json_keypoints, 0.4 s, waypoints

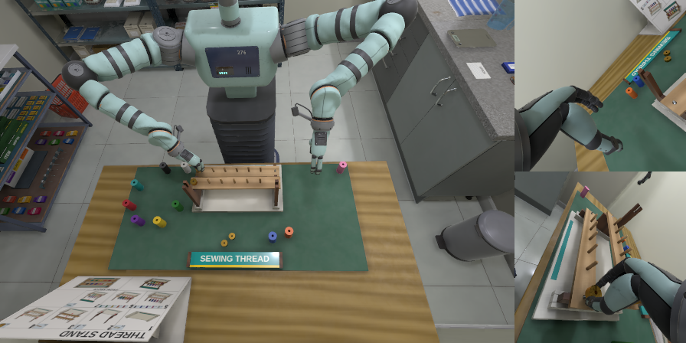R 389 -157 107, 0 0 -100, 49 87 0, 9, tips 14 24 104, 13 54 106, 5 37 53. L 454 269 267, 0 0 -100, -100 0 0, 61, tips 13 -3 105, 18 -76 105, 4 -76 105. Base. Camera 841 132 913, -47 -6 -88, -2 100 -5
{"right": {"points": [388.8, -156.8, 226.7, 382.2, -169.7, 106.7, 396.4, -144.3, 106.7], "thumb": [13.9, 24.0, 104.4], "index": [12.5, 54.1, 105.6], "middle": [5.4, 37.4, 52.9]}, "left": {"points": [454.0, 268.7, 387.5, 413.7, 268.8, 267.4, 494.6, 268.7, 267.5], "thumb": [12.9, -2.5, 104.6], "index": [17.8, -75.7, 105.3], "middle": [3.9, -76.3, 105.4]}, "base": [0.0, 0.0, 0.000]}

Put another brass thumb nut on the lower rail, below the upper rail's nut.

{"right": {"points": [388.4, -158.7, 223.1, 384.1, -167.7, 103.1, 393.8, -150.2, 103.1], "thumb": [15.0, 41.9, 98.4], "index": [16.1, 35.6, 98.5]}, "left": {"points": [454.0, 268.5, 387.5, 413.4, 268.7, 267.5, 494.9, 268.6, 267.6], "thumb": [13.0, -1.6, 104.6], "index": [17.7, -76.1, 105.3], "middle": [4.0, -76.4, 105.4]}, "base": [0.0, -0.1, 0.000]}
